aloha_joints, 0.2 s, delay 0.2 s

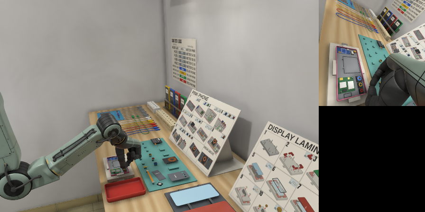R joints -21 0 119 26 -90 -39, 446 249 45, 1 0 -100, 39 92 1, 0, tips 22 45 129, 25 65 131, 8 52 83, -14 50 74. Torso joints 635. Camera 619 -724 603, -3 96 -29, 100 1 -5
[-0.367, 0.004, 2.070, 0.446, -1.577, -0.686, 0.00, 0.022, 0.045, 0.129, 0.025, 0.065, 0.131, 0.008, 0.052, 0.083, -0.014, 0.050, 0.074, 0.635]

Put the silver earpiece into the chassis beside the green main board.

[-0.329, 0.013, 2.046, 0.585, -1.719, -0.937, 0.00, 0.022, 0.048, 0.128, 0.025, 0.062, 0.130, 0.008, 0.052, 0.083, -0.014, 0.050, 0.074, 0.635]
